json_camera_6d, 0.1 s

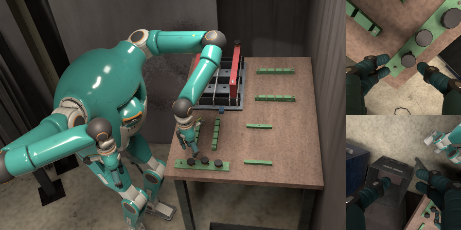R -179 209 1279, 14 71 69, -22 -66 72, 39, tips 0 -29 146, 12 27 147, -12 27 147. L 70 141 1548, 15 70 70, 48 56 -67, 43, tips 0 30 145, 12 -30 146, -12 -30 146. Base. Camera 1267, -14 -71 -69
{"right": {"position": [-0.179, 0.209, 1.279], "rotation": [-0.965, 0.254, -0.063, -0.220, -0.658, 0.721], "gripper": 0.039, "thumb": [0.000, -0.029, 0.146], "index": [0.012, 0.027, 0.147], "middle": [-0.012, 0.027, 0.147]}, "left": {"position": [0.070, 0.141, 1.548], "rotation": [0.866, -0.432, 0.252, 0.478, 0.565, -0.673], "gripper": 0.043, "thumb": [0.000, 0.030, 0.145], "index": [0.012, -0.030, 0.146], "middle": [-0.012, -0.030, 0.146]}, "base": [0.000, 0.000, 0.000]}

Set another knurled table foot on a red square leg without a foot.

{"right": {"position": [-0.179, 0.208, 1.279], "rotation": [-0.965, 0.256, -0.062, -0.220, -0.658, 0.720], "gripper": 0.039, "thumb": [0.000, -0.029, 0.146], "index": [0.012, 0.028, 0.147], "middle": [-0.012, 0.028, 0.147]}, "left": {"position": [0.066, 0.163, 1.548], "rotation": [0.866, -0.430, 0.254, 0.477, 0.560, -0.678], "gripper": 0.043, "thumb": [0.000, 0.030, 0.145], "index": [0.012, -0.030, 0.147], "middle": [-0.012, -0.030, 0.146]}, "base": [0.000, 0.000, 0.000]}
